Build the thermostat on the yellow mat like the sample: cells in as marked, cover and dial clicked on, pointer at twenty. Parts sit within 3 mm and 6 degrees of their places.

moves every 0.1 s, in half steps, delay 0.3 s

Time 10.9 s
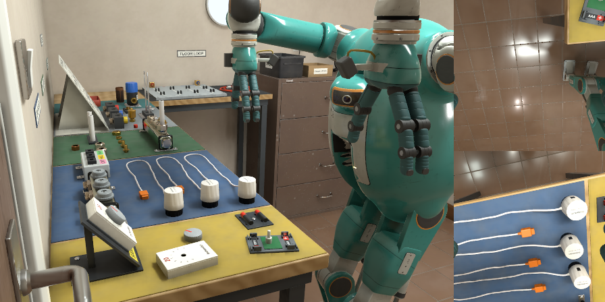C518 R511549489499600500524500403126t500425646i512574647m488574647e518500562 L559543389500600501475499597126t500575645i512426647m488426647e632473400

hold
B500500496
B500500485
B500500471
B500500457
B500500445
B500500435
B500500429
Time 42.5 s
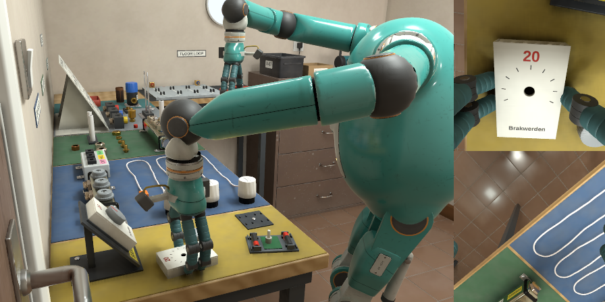C518 R507549546499600501472500404126t500425646i512574647m488574647e550500606 L487596401500600501451499587052t500535645i512466646m488465646e559521396

L500486500
L500476500
L502470501
L511466504500504500500
L526468510500508500500
L543474517500514500500
L555482524500518500500
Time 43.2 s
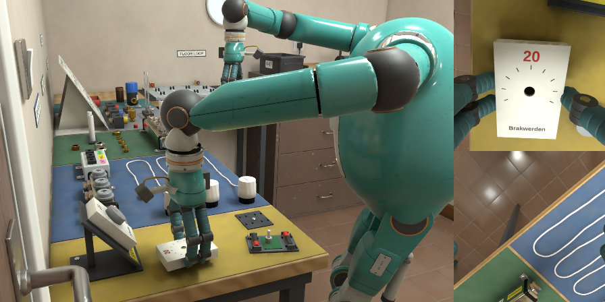C518 R507549546499600501472500404126t500425646i512574647m488574647e550500606 L487591402500600501452499588052t500535645i512466646m488465646e561516395

L570492530500522500500
L582500537501526498500e515358543
L589502538501526498500e510370556
L588500536501526498500e514398552
L577502530501522498500
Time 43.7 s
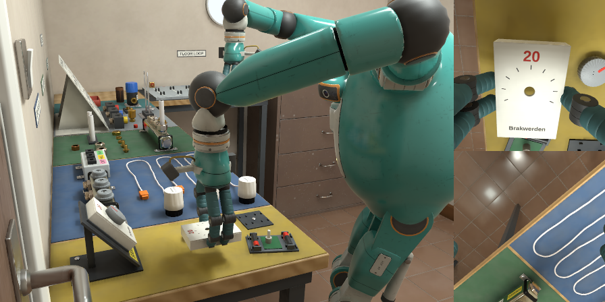C518 R507549546499600501472500404126t500425646i512574647m488574647e550500606 L501586407500600501466499594052t500535645i512466646m488465646e567489399

L562500524500518500500
L547500519500514500500
L533500514500510500500
L517500507501506498500
hold
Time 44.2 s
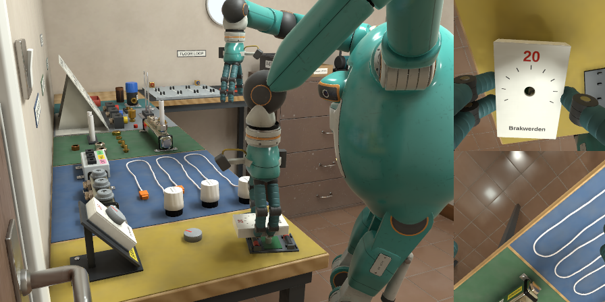C518 R507549546499600501472500404126t500425646i512574647m488574647e550500606 L522586416500600500486500599052t500535645i512466646m488465646e571470409

hold
L500508500
L502514501499500502500
L502516501
L500518500501498503500
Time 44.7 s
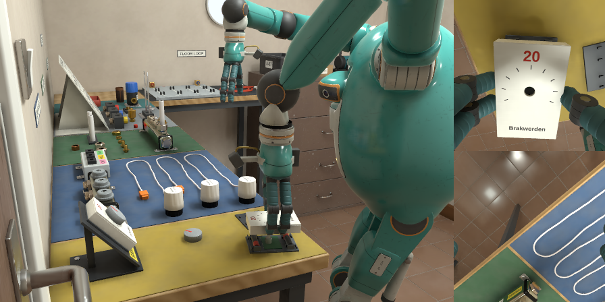C518 R507549546499600501472500404126t500425646i512574647m488574647e550500606 L525586417501600501490499600052t500535645i512466646m488465646e571470409

L498518499
L500516500500500500500
L500514500
L500512500
L500512500
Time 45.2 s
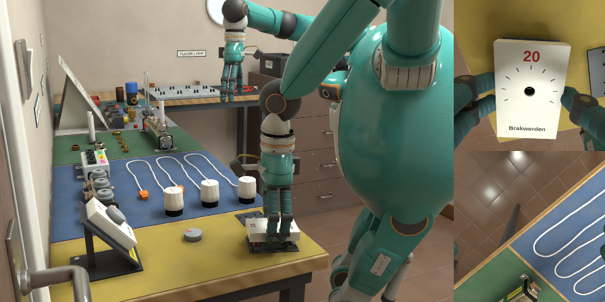C518 R507549546499600501472500404126t500425646i512574647m488574647e550500606 L525591417499600501489499599052t500535645i512466646m488465646e570473408

L500510500
L500510500
L500510500
hold
hold
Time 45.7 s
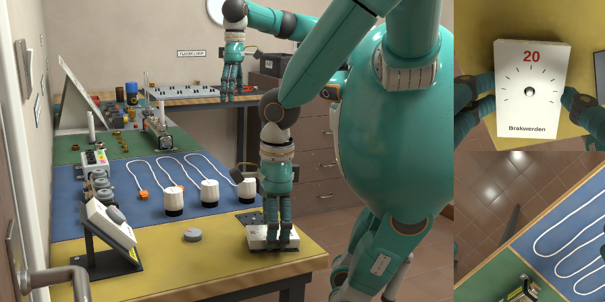C518 R507549546499600501472500404126t500425646i512574647m488574647e550500606 L525594417499600501490499599052t500535645i512466646m488465646e569475407

hold
L500508500t500468489i500526493m500526493
L500512500t500466488i500528492m500527493
L500518500t500466488m500528493
L500524500
L501528498t500466488
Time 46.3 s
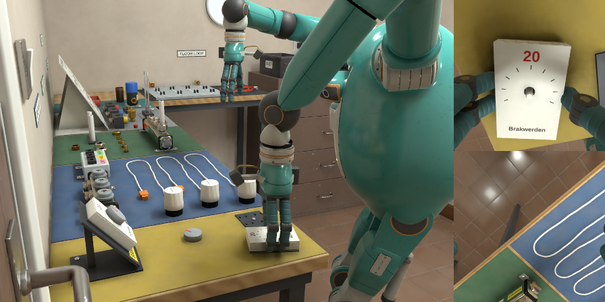C518 R507549546499600500472500404126t500425646i512574647m488574647e550500606 L525595417499600500490500599051t500534645i512466646m488466646e568476406

L501530498
L501530498m500528493
hold
L501520498
L501510498
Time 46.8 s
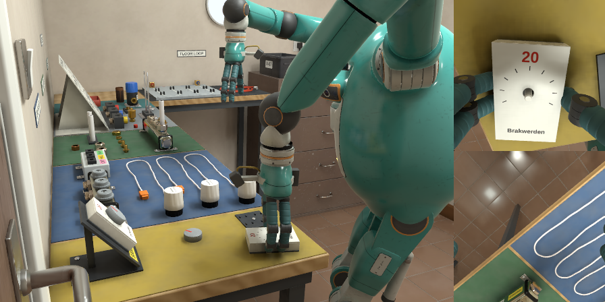C518 R507549547499600500472500404126t500425646i512574647m488574647e550501606 L525596418499600500490500599051t500533644i512465646m488465646e568477406

L501504498
L501496498
L501492498
L500490500
L500492500
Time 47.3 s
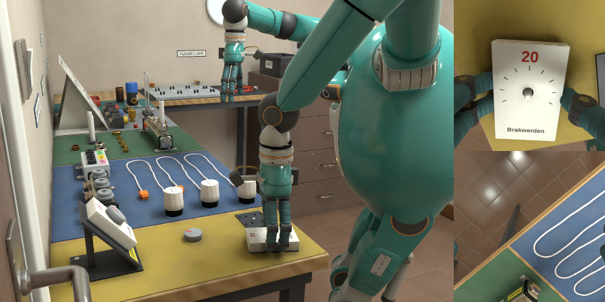C518 R507549546499600500472500404126t500425646i512574647m488574647e549501606 L525595418500600500490500599051t500533644i512465646m488465646e568476407

hold
hold
hold
L500506500
L500510500t500474492i500522495m500522495
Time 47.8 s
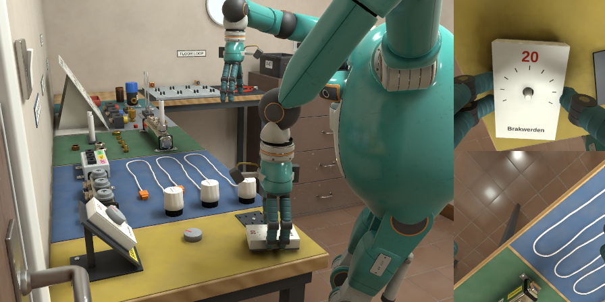C518 R507548546499600501472500404126t500425646i512574647m488574647e550500606 L525594417499600501490499599051t500533644i512465646m488465646e569474407

L500508500t500491498i500508499m500508499
L500504500t500501500i500499500m500499500
Lt500502500i500498500m500498500
Lt500503500i500497500m500497500
Lt500503500i500496500m500496500
Lt500506500i500495500m500495500
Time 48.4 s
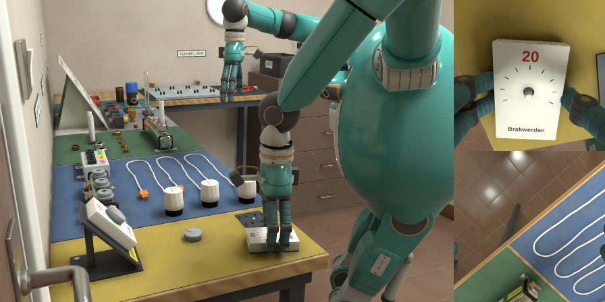C518 R507548546499600501472500404126t500425646i512574647m488574647e550500606 L525595417499600501490499599055t500535645i512464646m488464646e568476406

Li500497500m500497500
Lt500503501
hold
hold
hold
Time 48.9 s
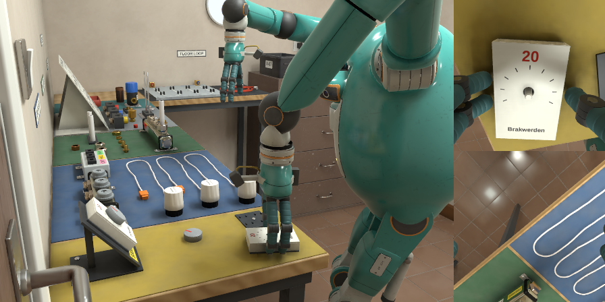C518 R507549546499600501472500404126t500425646i512574647m488574647e550500606 L525595417499600501490499599066t500542645i512459646m488459646e568476406

L500492500t500495500i500505500m500505500
L500484500
L500474500t500495500m500505500
L500466500t500495500i500505500m500505500
L487464502t500495499
L475468504t500483496i500513498m500513498
L458476506t500495499i500503500m500503500
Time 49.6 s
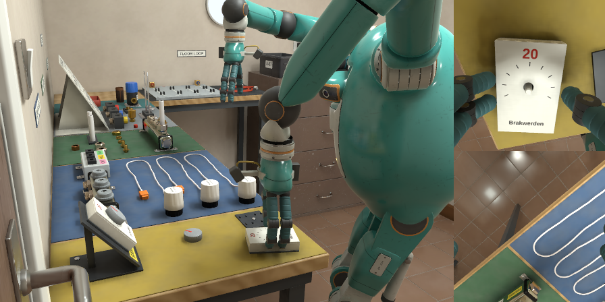C518 R507549546499600501472500404126t500425646i512574647m488574647e550500606 L525591417499600501490499599057t500537646i512463646m488463646e570472409

L443486507t500503501i500500501m500500501
L432494507
L425500511
L430502511500502500500
L438500504500500500500i500499500e497660436
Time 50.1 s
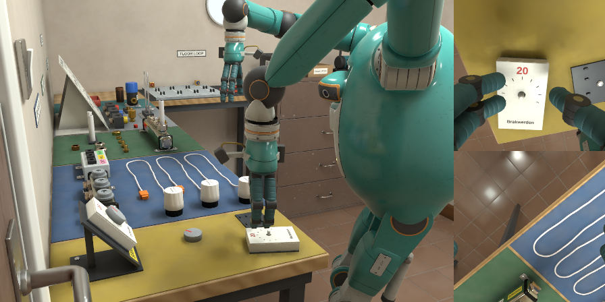C518 R507549546499600501472500404126t500425646i512574647m488574647e550500606 L515584419500600501490499599044t500530645i512469646m488469646e568477405

L444500501e490660453
L446500506e472628489
L444500510498500499500
L447504509
L455502507
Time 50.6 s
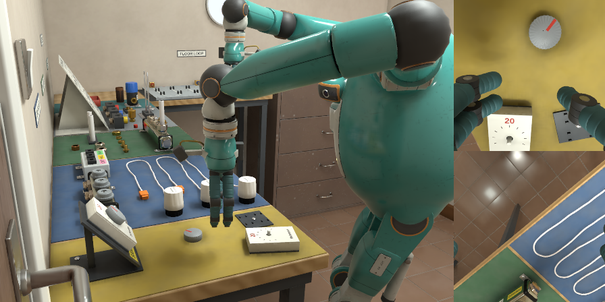C518 R507548546499600501472500404126t500425646i512574647m488574647e550500606 L497585420500600501489499599049t500534646i512467647m488468647e565513394

L470500504
L487500502
hold
hold
hold
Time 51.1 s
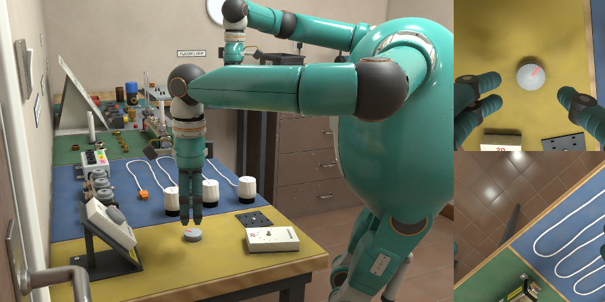C518 R507549546499600501472500404126t500425646i512574647m488574647e550500606 L486585422501600501490499599049t500534646i512467647m488468647e556523398

L503510502
L505522503
L507530504
L505532503
L503530502
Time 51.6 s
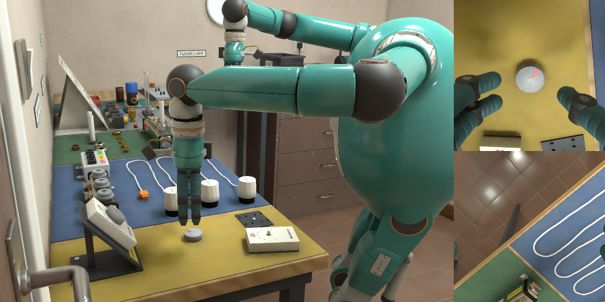C518 R507549546499600501472500404126t500425646i512574647m488574647e550500606 L486586423501600501490500599049t500534646i512467647m488468647e557524397

L500528500t500497500i500503500m500502500
L498522499t500494499i500505499m500505499
L500518500t500497500i500503500m500502500
L500510500t500493499i500506499m500506499
L500506500t500501500i500499500m500499500
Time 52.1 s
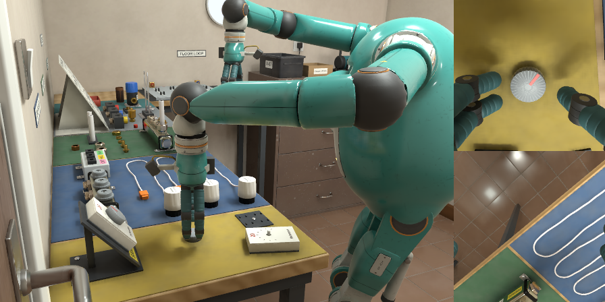C518 R507549546499600501472500404126t500425646i512574647m488574647e550500606 L487594423501600501490500599048t500533646i512468647m488468647e557527398

L500504500i500499500m500499500
hold
hold
Lt500497500i500504500m500504500
Lt500496500m500505500
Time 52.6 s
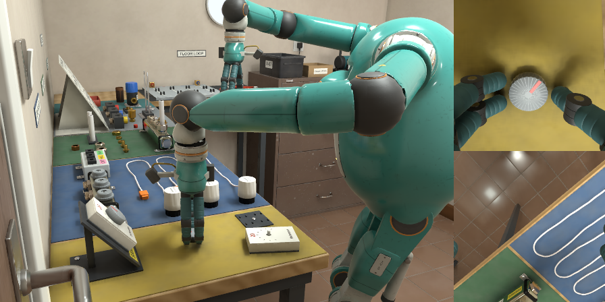C518 R507549546499600501472500404126t500425646i512574647m488574647e550500606 L487597423501600501490500599042t500530645i512471646m488471646e557528398

Li500505500
Lt500496500i500504500m500505500
Lt500496500i500504500m500505500
Li500504500m500505500
Lt500499500i500504500m500501500
Lt500501500i500504500
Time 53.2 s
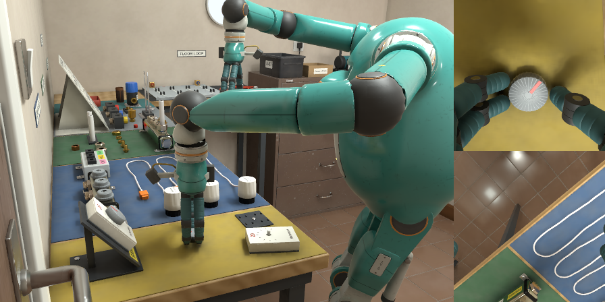C518 R507549546499600501472500404126t500425646i512574647m488574647e550500606 L487597423501600501490500599033t500526645i512476646m488476646e557528398

Lt500496499i500502499m500504499
Lt500487496i500507497m500510497
Lt500483495i500510497m500512497
Lt500485495i500510497m500511496
Li500511497m500512496
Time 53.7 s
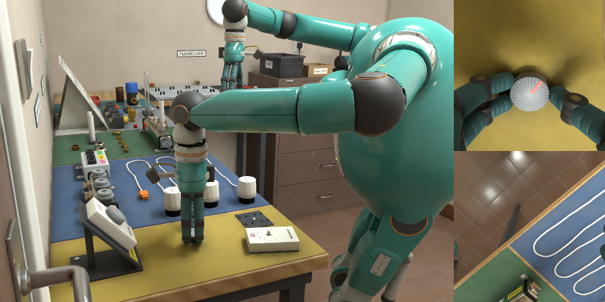C518 R507549546499600501472500404126t500425646i512574647m488574647e550500606 L487597423501600501490500599030t500525645i512479646m488478647e557528398

hold
hold
L500492500
L500484500
L500476500
L503470499
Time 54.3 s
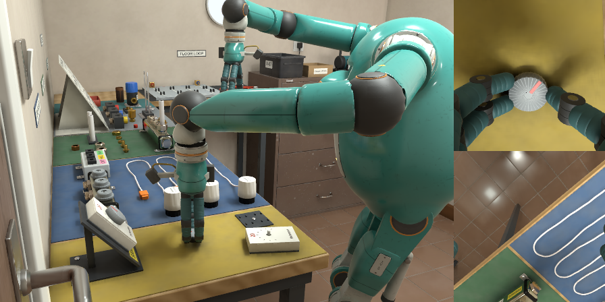C518 R507549546499600501472500404126t500425646i512574647m488574647e550500606 L487596423501600501490500599027t500523645i512479646m488479646e557528398

L513466498500494500500
L525466496500488500500
L540468495500482500500
L551474492501478498500
L552486493501476498500
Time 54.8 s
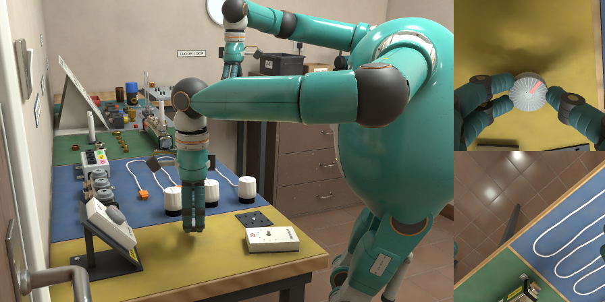C518 R507549546499600501472500404126t500425646i512574647m488574647e550500606 L489589423500600501487500599027t500523645i512479646m488479646e559522396

L550496494500478500500e528392507
L549500495502480501500e511354534
L556500495503476499500t500485495m500513496e499338564
L569500491501468498500t500483494i500513496m500515495e504358571
L572498486500464500500t500481493i500515495m500516495e514400556
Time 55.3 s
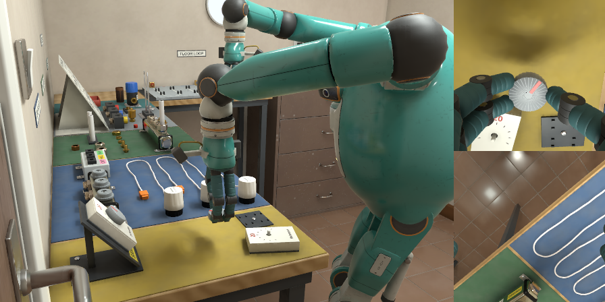C518 R507549546499600501472500404126t500425646i512574647m488574647e550500606 L502585421500600500467500595027t500523645i512479646m488479646e567495397

L565496486501468503500t500480492m500517494
L552498490500476500500i500515495
L538500494500482500500
L523500497501488498500
L510500499
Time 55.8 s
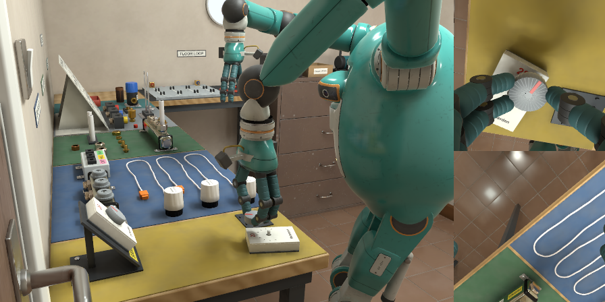C518 R507549546499600501472500404126t500425646i512574647m488574647e550500606 L519584418500600501442499582027t500523645i512479646m488479646e570470410

hold
hold
hold
L498506499499502497500
L498514499501504494500
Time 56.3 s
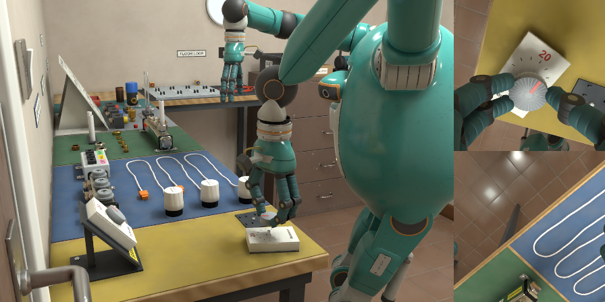C518 R507549546499600501472500404126t500425646i512574647m488574647e550500606 L524584417500600501437499577027t500523645i512479646m488479646e571468411

L498518499501502494500
L500516500498502495500
L500512500499502497500
L500510500
L500508500
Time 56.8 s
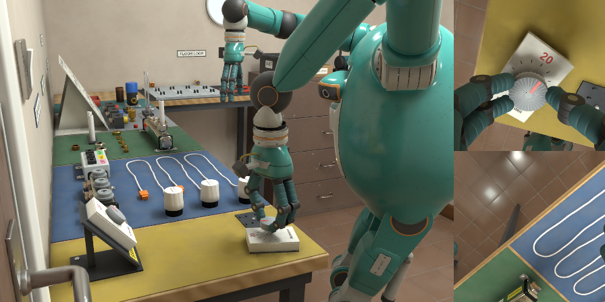C518 R507549546499600501472500404126t500425646i512574647m488574647e550500606 L523587417505600501438502579027t500523645i512479646m488479646e569472409

L499508502
L499510502
L500510500
L500506500
L500504500
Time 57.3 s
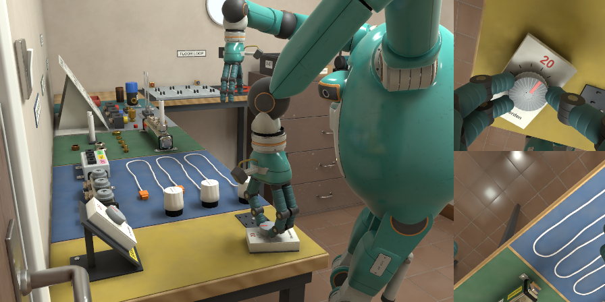C518 R507549546499600501472500404126t500425646i512574647m488574647e550500606 L523590417505600501439502579027t500523645i512479646m488479646e568474408

L500506500
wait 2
Lt500485495i500512496m500513496
Lt500495499i500504499m500504499
L500504500t500501500i500499500m500499500
Lt500502500i500498500m500498500
Lt500503500i500497500m500497500
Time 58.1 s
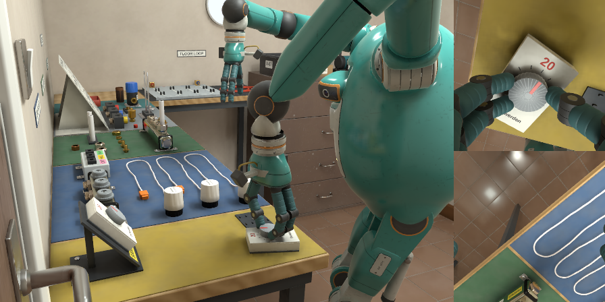C518 R507549546499600500472500404126t500425646i512574647m488574647e550500606 L523591417505600501439502579028t500524645i512478646m488478646e568475407

L500502500t500504500i500496500m500496500
Lt500506500i500494500m500494500
Lt500507501
Lt500507501m500497500
hold
Lt500505501
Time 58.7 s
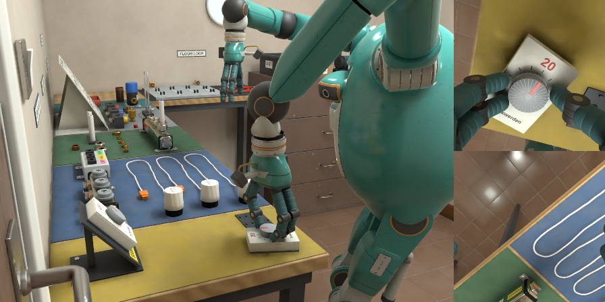C518 R507549546499600501472500404126t500425646i512574647m488574647e550500606 L523591417505600501439502579040t500529645i512472646m488472647e568475407

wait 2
L500500500
L500498500
L500492500499500502500
L501486498500500504500t500497500
L500480500499500506500t500496500
L499478502499500506500
L500486500500500504500
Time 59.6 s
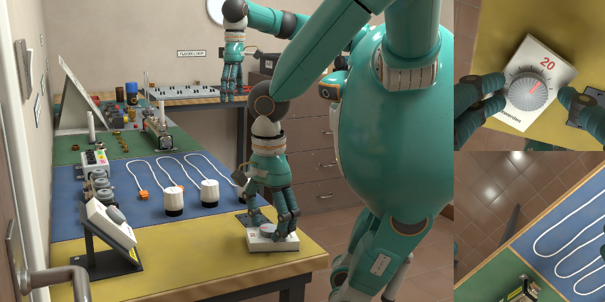C518 R507549546499600501472500404126t500425646i512574647m488574647e550500606 L523590417504600501439501579046t500534646i512471646m488471647e569473408

hold
hold
hold
Lt500491499i500508500m500508500
Lt500487499i500511500m500512500
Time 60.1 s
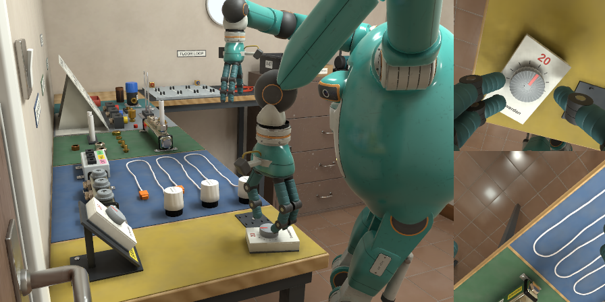C518 R507549546499600501472500404126t500425646i512574647m488574647e550500606 L523586417500600501439499579043t500531646i512471646m488471647e570469410

Lt500487500i500511500m500512500
Lt500495500i500504500m500504500
Lt500490497i500508498m500508498
Lt500497500i500502500m500503500
Li500504500m500504500
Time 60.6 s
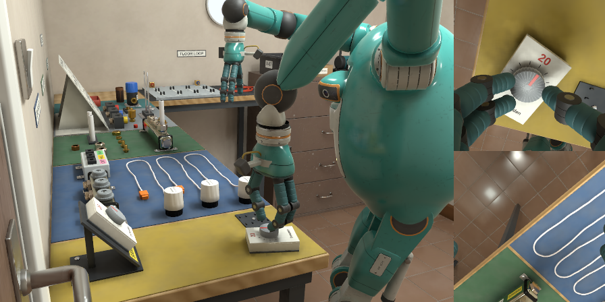C518 R507549546499600501472500404126t500425646i512574647m488574647e550500606 L523586417500600501439499579020t500518645i512481646m488482647e570469410

Lt500499500i500501500m500502500
Lt500483492i500513495m500513494
Lt500500501i500501500m500500501
L499502502497500496500t500495498i500504499m500504499
L499506502494500494500t500510504i500495503m500494503
L499512502491500495500t500506502
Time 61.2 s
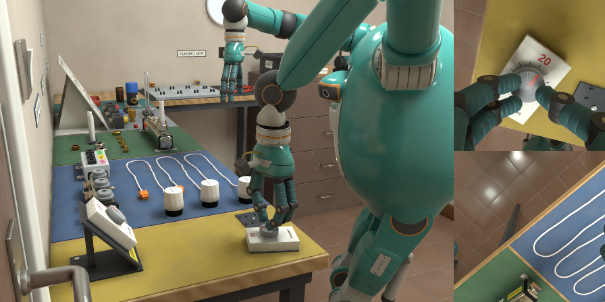C518 R507549546499600501472500404126t500425646i512574647m488574647e550500606 L523586417500600501439499579000t500507642i512489644m488491644e570470410

L499514502
L499518502
L500528500t500504502m500498501
L503534499t500505503
L503532499t500506503
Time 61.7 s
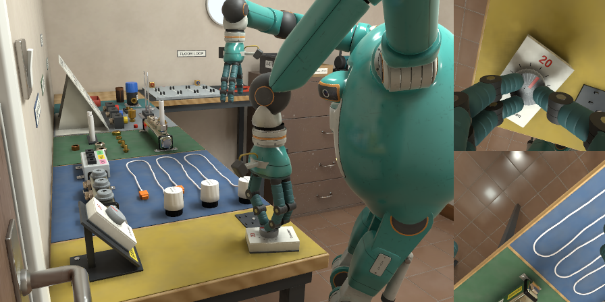C518 R507549546499600500472500404126t500425646i512574647m488574647e550500606 L523588418503600496439505579008t500512644i512486646m488487646e568471410

L504520497t500502501i500501500m500500501
L504498497t500497499i500505499m500504499
L504488497506500501500t500499500i500503500m500502500
L501486498508500507500t500507501i500495500m500494500
L500492500508500507500t500517502i500485501m500485501
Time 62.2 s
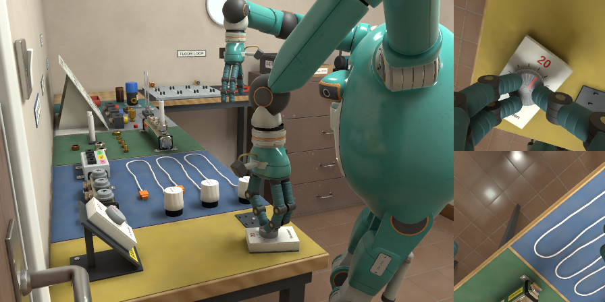C518 R507549547500600500472500404126t500425646i512574647m488574647e549501606 L523588418503600496439505579008t500511644i512486646m488487646e567471410

Lt500519502i500483501m500483501
L498500499
hold
hold
hold
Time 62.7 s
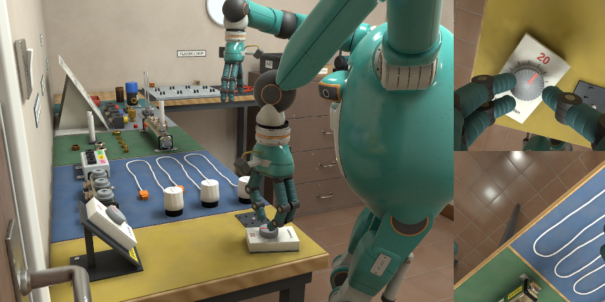C518 R507548546499600501472500404126t500425646i512574647m488574647e550500606 L523586418500600501439499579033t500526645i512475646m488475646e570470410

hold
L503500499
hold
hold
hold
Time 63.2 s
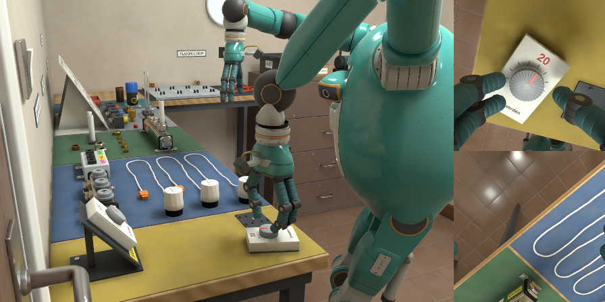C518 R507549546499600501472500404126t500425646i512574647m488574647e550500606 L523586417500600501439499579042t500530645i512471646m488471646e570470410

L500490500t500509500i500491500m500492500
L502476501t500517500i500483500m500483500
L507454508t500523500i500477500m500477500
L514434515
L523418524e565460516
L528414532e581474502
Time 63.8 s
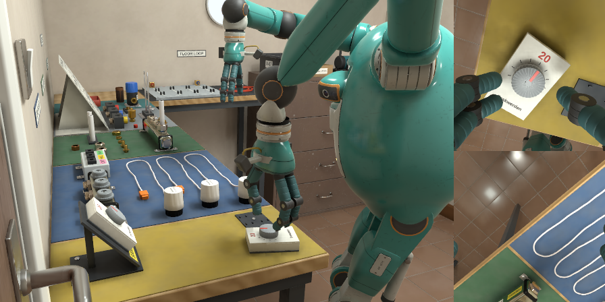C518 R507549546499600501472500404126t500425646i512574647m488574647e550500606 L523583418500600501439499579062t500540646i512461647m488461647e573466412

L531430534e576488495
L531454534e557500493
L524470527e543506490
L517480519e529508489
L508488509e516506493
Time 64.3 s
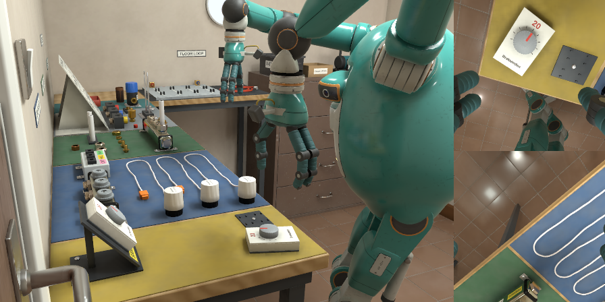C518 R507549546499600500472500404126t500425646i512574647m488574647e550500606 L530563425500600501439499579089t500554646i512447647m488447647e591459414

L503496504e505504496
hold
hold
hold
hold
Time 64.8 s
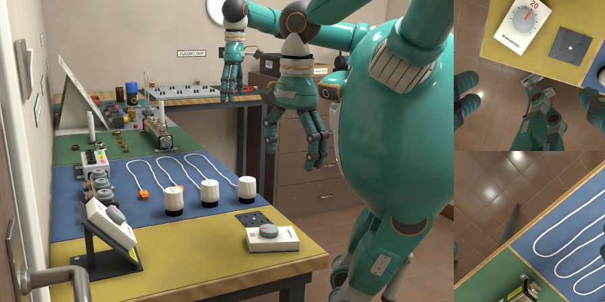C518 R507549546499600501472500404126t500425646i512574647m488574647e549501606 L533559429500600501439500579089t500554646i512447646m488447646e595461413

hold
L498500499
hold
hold
hold
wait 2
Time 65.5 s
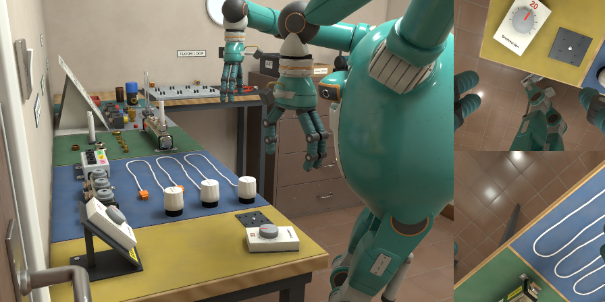C518 R507549546499600501472500404126t500425646i512574647m488574647e549500606 L533559429500600501439500579089t500554646i512447646m488447646e595461412

hold
hold
hold
hold
hold
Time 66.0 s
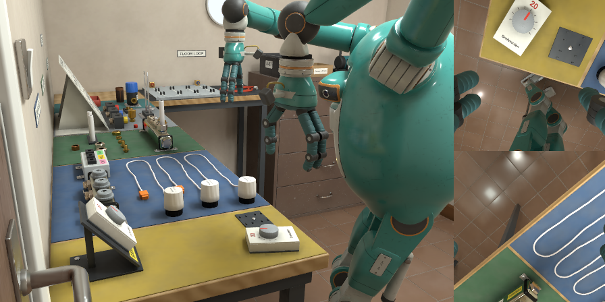C518 R507549546499600501472500404126t500425646i512574647m488574647e549500606 L533559429500600501439500579089t500554646i512447646m488447646e595461412

hold
hold
hold
hold
hold
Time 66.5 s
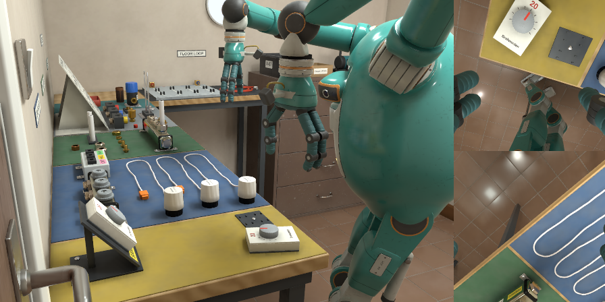C518 R507549546499600501472500404126t500425646i512574647m488574647e549500606 L533559429500600501439500579089t500554646i512447646m488447646e595461412

done
